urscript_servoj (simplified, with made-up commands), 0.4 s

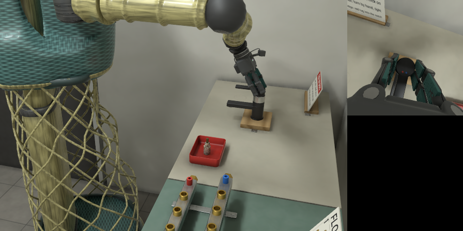R joints 95 37 62 111 53 73 110, 761 -152 157, 46 -21 -86, -42 -91 0, 42. Torso joints 847. Base. Camera 202 -1614 842, 12 87 -47, 99 -14 0
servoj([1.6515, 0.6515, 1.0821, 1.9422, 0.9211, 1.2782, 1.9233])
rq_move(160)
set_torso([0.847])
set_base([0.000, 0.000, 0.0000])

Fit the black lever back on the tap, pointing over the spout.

servoj([1.6512, 0.6501, 1.0829, 1.9387, 0.9232, 1.2767, 1.9211])
rq_move(77)
set_base([0.000, 0.000, -0.0004])
